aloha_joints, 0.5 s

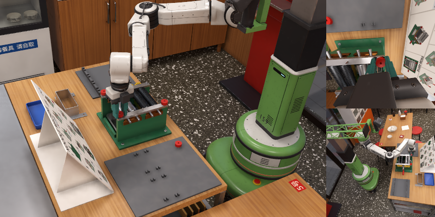R joints 33 84 -95 98 83 -86 -32, 887 89 973, 0 0 -100, 99 14 0, 27. Torso joints 470. Base. Camera 1356 1221 1953, -40 -68 -61, -89 46 6
[0.574, 1.462, -1.664, 1.716, 1.447, -1.495, -0.562, 0.28, 0.470, 0.000, 0.000, 0.000]

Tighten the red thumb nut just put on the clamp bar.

[0.574, 1.411, -1.615, 1.713, 1.401, -1.549, 0.610, 0.20, 0.470, 0.000, 0.000, 0.001]
